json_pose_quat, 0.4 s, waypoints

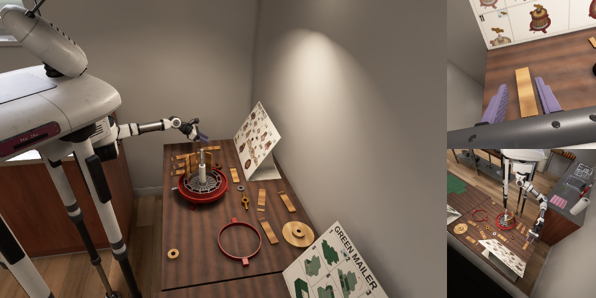R 879 8 856, 57 -56 -60, -70 -71 0, 44. Base. Camera -186 -852 1730, 68 47 -57, 58 -82 2
{"arm": {"position": [0.879, 0.008, 0.856], "rotation": [0.169, 0.829, -0.338, 0.413], "gripper": 0.044}, "base": [0.000, 0.000, 0.000]}

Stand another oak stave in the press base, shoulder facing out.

{"arm": {"position": [0.879, 0.008, 0.805], "rotation": [0.169, 0.829, -0.336, 0.413]}}
